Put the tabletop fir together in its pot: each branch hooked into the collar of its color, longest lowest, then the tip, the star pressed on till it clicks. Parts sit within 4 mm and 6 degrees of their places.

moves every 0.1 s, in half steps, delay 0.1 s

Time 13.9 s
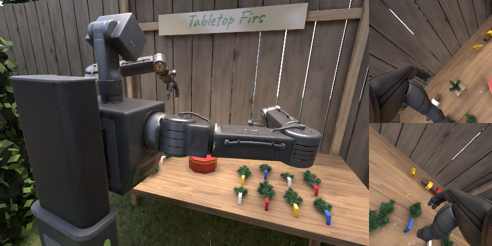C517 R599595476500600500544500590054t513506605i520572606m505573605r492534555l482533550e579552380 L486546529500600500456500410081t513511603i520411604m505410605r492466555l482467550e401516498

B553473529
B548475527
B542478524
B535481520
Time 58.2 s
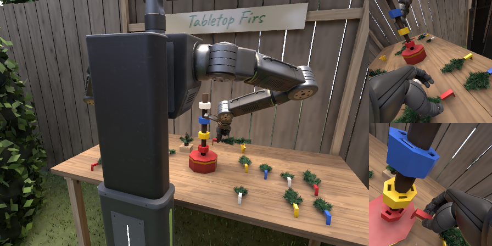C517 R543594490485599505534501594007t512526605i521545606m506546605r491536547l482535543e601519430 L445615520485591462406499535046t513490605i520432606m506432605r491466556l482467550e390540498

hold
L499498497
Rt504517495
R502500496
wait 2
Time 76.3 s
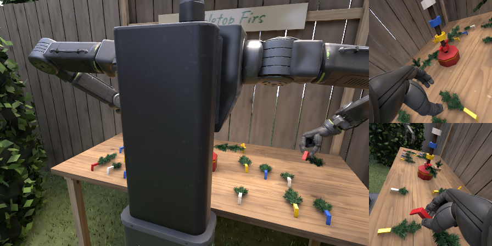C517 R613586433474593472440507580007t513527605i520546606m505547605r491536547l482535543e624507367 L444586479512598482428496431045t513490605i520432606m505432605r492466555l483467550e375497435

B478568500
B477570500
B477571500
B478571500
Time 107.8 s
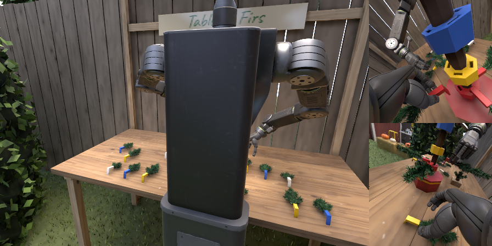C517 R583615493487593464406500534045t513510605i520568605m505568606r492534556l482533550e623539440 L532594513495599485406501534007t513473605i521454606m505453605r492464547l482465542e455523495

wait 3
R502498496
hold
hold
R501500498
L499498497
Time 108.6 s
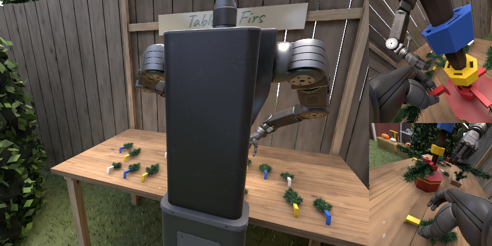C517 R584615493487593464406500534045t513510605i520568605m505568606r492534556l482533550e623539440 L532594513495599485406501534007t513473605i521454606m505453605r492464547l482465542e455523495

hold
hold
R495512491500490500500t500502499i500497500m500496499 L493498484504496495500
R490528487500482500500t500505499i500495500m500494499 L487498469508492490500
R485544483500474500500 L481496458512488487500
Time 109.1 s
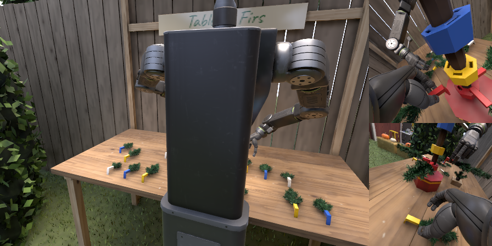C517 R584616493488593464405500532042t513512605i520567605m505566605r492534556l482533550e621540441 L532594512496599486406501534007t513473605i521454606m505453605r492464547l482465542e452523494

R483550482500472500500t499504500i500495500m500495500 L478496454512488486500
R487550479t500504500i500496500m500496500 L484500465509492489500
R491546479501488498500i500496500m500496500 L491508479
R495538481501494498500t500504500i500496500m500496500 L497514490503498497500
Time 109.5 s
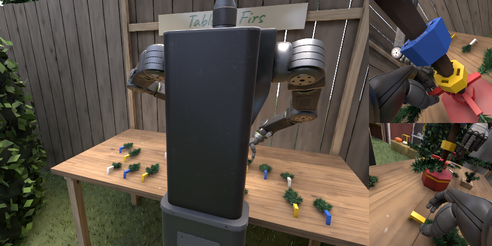C517 R581624491492592463402499520031t513517604i520561605m505560605r492534556l482533550e613545444 L529594506503600492404506528007t513473605i521454606m505453605r492464547l482465542e444523491

R498530484i500496500m500496500 L502520496
R498518488t500503500i500496500m500496500 L502526496
R499510493t500503500i500496500m500496500 L500532496
Rt500504500i500496500m500496500 L500536496
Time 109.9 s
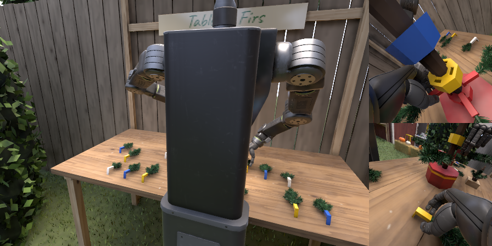C517 R581629489493592463402500518022t513520604i520556605m505554605r492534556l482533550e611547443 L529599506504600493404506528007t513473605i521454606m505453605r492464547l482465542e445525490

Ri500496500m500496500 L501536498
Rt500504500i500496500m500496500 L501528498
Rt500504500i500496500m500496500
Rt500504500i500496500m500495500
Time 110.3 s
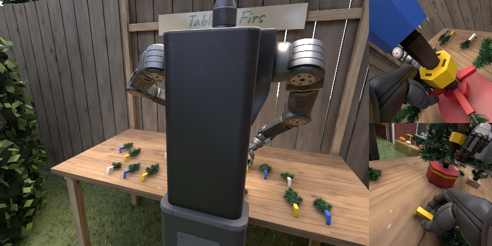C517 R581629489493593463402500518014t513524604i520552605m505550605r492534556l482533550e610547443 L529603506504600493404506528007t513473605i521454606m505453605r492464547l482465542e446528490

Rt500504500i500496500m500495500
Rt500499500i500496500m499500500
Ri500496500m500501500
Lt502488496i498507497m500505498
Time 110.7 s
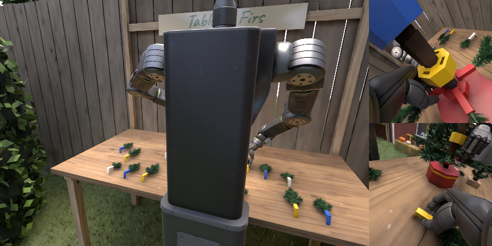C517 R581629489493593463402500518010t513525605i520548605m505548606r492534556l482533550e610547443 L529604506504600493404506528007t513473605i521454606m505452605r492464547l482465542e446528490

R499496497t500508498i499499499m500496498r500500499l500500499 Lt501496499i499503499m500502499
R499492497t501515496i499497498m500493497r500500497l500500498 Lt500501500i500499500m500499500
R501478498t501518494i498495497m499491496e519484501 Lt500501500i500499500m500499500
R500462500500502500500t501515496i499493498l500500498 Lt500502500i500498500m500498500
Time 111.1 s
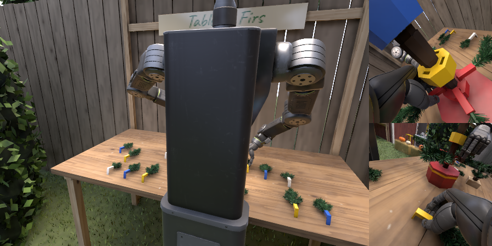C517 R581629489493593463402500518008t513527604i520547605m506547605r492534554l482533549e611546443 L529604506504600493404506528010t513474605i521452606m506451606r492464547l482465542e446528490

R499450508501508498500r500500498l501500498 Lt500502500i500498500m500498500
R496442520503514499500r500500498 L501496498t500505500i500493500m500494500r500501501l500500501e505494504
R493442532505522498500r500500498l501500498 L501484503t500509500i499487499m500489500
R490444541506528496500 L503470510t500513500i499485499m500485500r500500504l500501503
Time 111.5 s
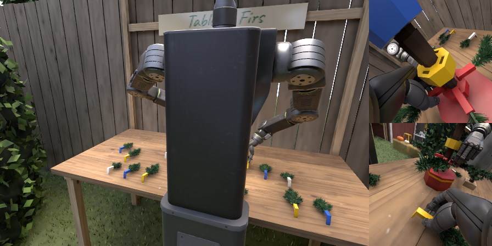C517 R580622491493593464402501522007t513527605i520547605m505547605r492534552l483533547e618541443 L529604506504600493404506528017t513478605i521448606m506447606r492465547l481465543e446527490

R484444545506532496500t501515495i498494497r500500498l500500498 L499450523t500512499i499486499m500487499r500501504l501502505
R480442544506534496500 L487434536497500501500t500507500r500501506
R475440540508534497500 L457432543494502504500m500496500l500500502
R472436536509534495500r500501498l500501498e530460501 L424436542491502505500r500501504l500500501
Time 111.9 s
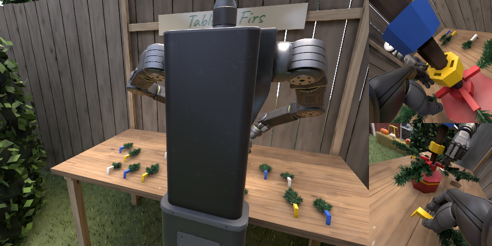C517 R578613498490594468408503538007t513527604i520547605m505547605r492534550l482533545e623536442 L528596510504600492404506528044t513490605i520433605m506433605r492466552l482467548e445523491

R467434532509534495500e529454503 L393448523489504506500r500500502l500500501
R464430529509534495500e527448507 L374460500486504507500l501501502
R460428523508534497500 L365472471484504508500
R460426518508534497500r500501499l500501500 L366484447484504508500e421468446
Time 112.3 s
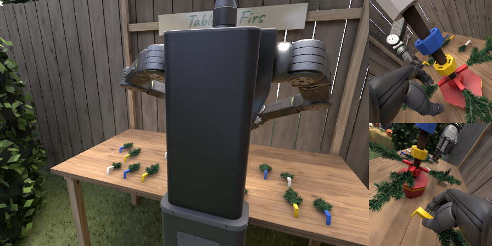C517 R572602504487596475417504556007t513527604i520547605m505547605r492535548l482534543e627529443 L510588512500599486405504530046t513490605i520432605m506432605r492466555l482467549e434518486

R455424514508534497500 L371496425485504509500
R452424511506534496500 L379506411486504507500
R449424507506534496500 L384518403486504507500
R446424504506534496500 L388528398486504507500
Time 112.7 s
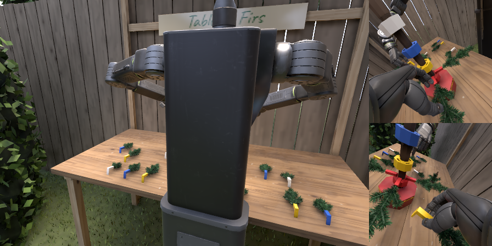C517 R566592507486597480428503569007t513527604i520547605m505547605r492535547l482535543e630518445 L492588502496598479405503531046t513490605i520432605m506432605r492466555l482467550e422514475

R444426501508534497500e486410529 L391540397486504507500
R441428497508534497500 L395550397486504507500
R438432492506534496500 L399562403488504508500
R435438489506534496500 L402572408488504508500
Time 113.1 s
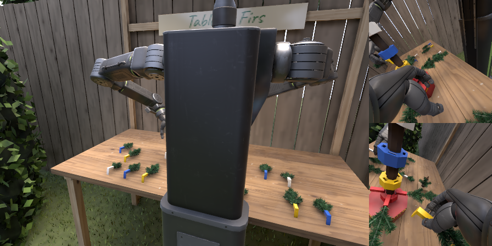C517 R557581508486598487442502581007t513527604i520547605m505547605r492535547l482535543e627505449 L475594487493596473405502532046t513490605i520432605m506432605r492466555l482467550e414511465

R433454483506530496500 L405584420488504508500
R434472482505526498500 L411590431488504508500
R443494481 L424586449491504507500
R453508483504510502500 L439574464493502506500
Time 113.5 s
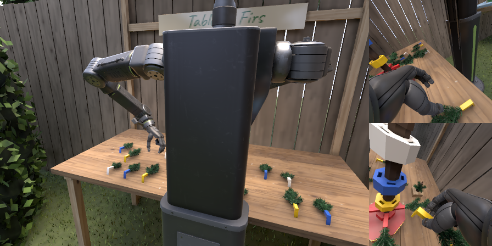C517 R547574506486599492455501589007t513527604i520547605m505547605r492535547l482535543e624504452 L461607475489594467406501534046t513490605i520432605m506432605r492466555l482467550e413513462

R471512486 L462550478
R485508489502502501500
hold
hold
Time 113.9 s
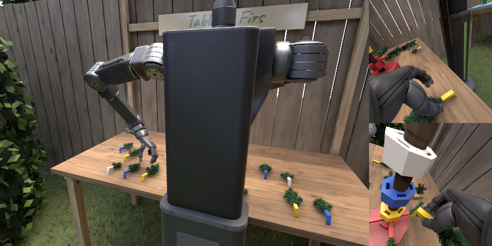C517 R542576504486599493457500591007t513527604i520547605m505547605r492535547l482535543e622507453 L454615471487593464406500535046t513490605i520432605m506432605r492466555l482467550e414516463

hold
R501498498
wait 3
L503498499
hold
hold
R487498490504500495500 L504512491t500495499i500505500m500505499
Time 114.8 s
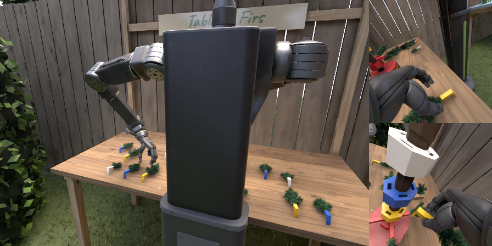C517 R542576504486599493457500590007t513527604i520547605m505547605r492535547l482535543e622507453 L454615471487593465406500535046t513490605i520432605m506432605r492466555l482467550e414516463

R472498484507498492500 L505528483m500505499
R460498477509498489500 L505544476i500505500m500505500
R458500476512498487500e466506521 L502552473498500499500t499496500i500505500m500504500
R469504481508498490500e471504518 L502550475t499496500i500505500m500504500e520530519
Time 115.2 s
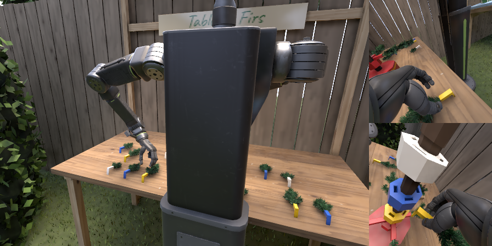C517 R538576502490599496457499590007t513527604i520547605m505547605r492535547l482535543e618508456 L455620469487593465406500535036t513486604i520437605m506437605r492466555l482467550e416519464

R483510489 L499546476i500504500m500505500e517526516
R494516493 L499536482t500496500i500504500m500504500
R500522496 L497530486t500496500i500504500m500504500
R502528496t500515495i499494498r499501499 L497518490i500504500m500504500
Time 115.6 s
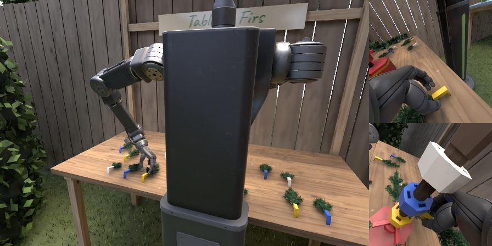C517 R535578501493600499456498590007t513527604i520547605m505547605r492535547l482535543e616509457 L455628466487592464406501535025t513481604i520443605m506442605r492466555l482467550e418523466

R499532497 L499510493t500496500i500504500m500504500
R501536498 Lt500496500i500505500m500504500
R501536498 Lt500496500m500504500
R501528498 Lt500496500i500505500m500504500
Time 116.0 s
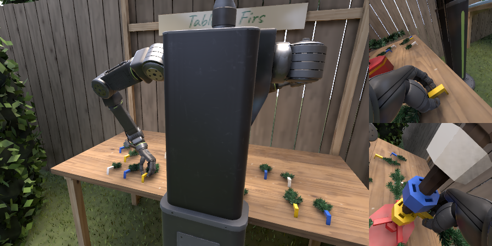C517 R535583501493600499456498590007t512527604i520547605m505547605r491536547l482535543e615513457 L454629465487592464406500535017t513477604i520448605m506447605r492466555l482467550e418524467

Lt500496500i500505500m500505500
Lt500496500i500505500m500505500
R502504496 Lt500496500i500505500m500505500
Lt500499500i500501500m500501500
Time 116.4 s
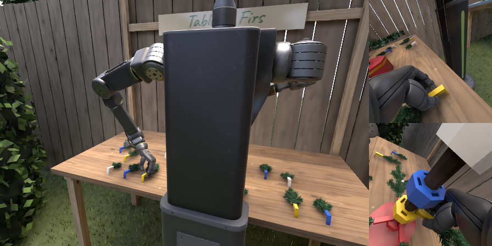C517 R535585501493600499456498590007t512527604i520547605m505547605r491536547l482535543e615515456 L454629465487592464406500535010t513474605i520452606m506452605r492466555l482467550e418524467

Lt501493498i499503499m499502499
Rt501511496i499496498m500494497 Lt501487496i499505497m499504497r500500498l500500498
Rt500504499i500499499m500498499 L501496498t501484494i498508496m499506496
Rt500499500i500501500m500501500 L501490498t501485495r500500497
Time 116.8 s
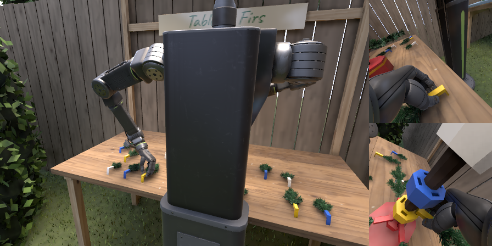C517 R535585501493600499456498590007t512527604i520547605m505547605r491536547l482535543e615515456 L454629465487592464406500535008t513473604i520452605m505452605r492466554l482467549e418524467

Rt500499500i500501500m500502500 L500472500i498509497m500507497l501500498
Rt500498500i500502500m500502500 L501454503502498501500r500500498
Rt500498500i500503500m500503500 L502432512504492502500r500500498l501499498
R503496499t500495500i500507500m500507500r500499501l500499501 L502418520504484502500
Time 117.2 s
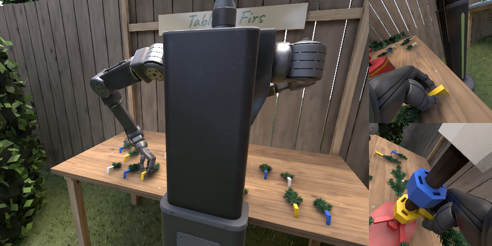C517 R535586501493600499456498590012t512524604i520549605m505549605r491536547l482535543e615515456 L454625466487592464406500534007t512472604i519453605m505452605r492466552l483467546e416519465

R506484500t501490500i500512501m500513500l500500502 L504408532506478500500t502485495i499508497r500500498l500500498
R513470501t501486500i500516501m500516500r500498505l500498504e508468501 L507406540507474499500
R526448500500498500500t501490500i500513500m500513500r500499503l500499502e522454494 L513406547509472499500r500500498l500500498
R544432492499496502500i500508500r500499506l501499504e537438485 L520406551509470499500
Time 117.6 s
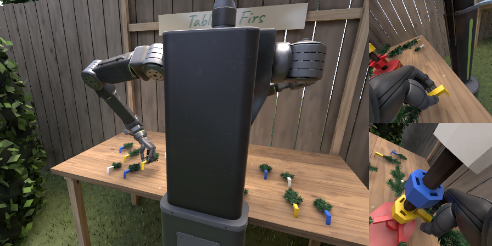C517 R536583501493600499456498590037t513514605i520563606m505563605r491534550l481534546e617512456 L455611471490594466403498523007t512472604i520453605m506452605r492466550l483467544e410510458

R565428473496490505500l501499503 L527408554509470499500
R582438447493484506500l501499503 L534412555509472499500r500499499l500499500
R595454422490480509500r500500502 L540416555509472499500
R600472405487476510500l500500501 L546422556506474500500
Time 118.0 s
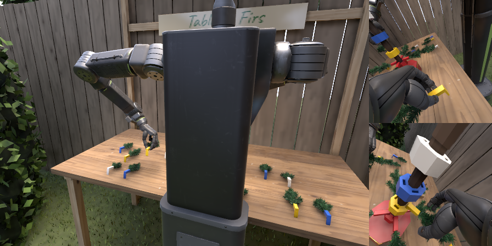C517 R545573497491600497451499587045t513510605i520568605m505568605r491534554l482533549e628502449 L459597480495595470400498508007t512472604i520453605m506452605r492466548l482466543e408504453

R599494396485474511500e589458405 L555426557506474500500
R597512390485472511500e575460406 L561432557507474499500r499499499l500499499
R592530391485472511500e566478406 L567438558509476499500
R589544389485472511500e566508397 L572442556509476499500
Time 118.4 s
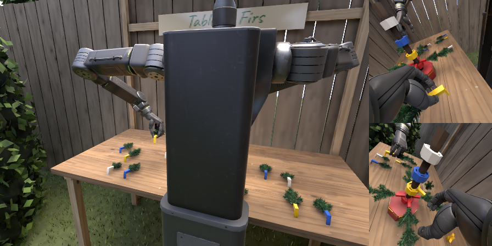C517 R563573479487598487438502579045t513510605i520568605m505568605r491534555l482533550e642497433 L469585490500596473400497492007t512472604i520453605m506452605r491465548l482465543e408503453

R583558391485474511500e563538394 L577448555507478499500
R581568393487474512500e553564386 L581454555507478499500
R576576393487474512500e544568386 L586460553507480499500
R576580393487472512500 L589464552507480499500
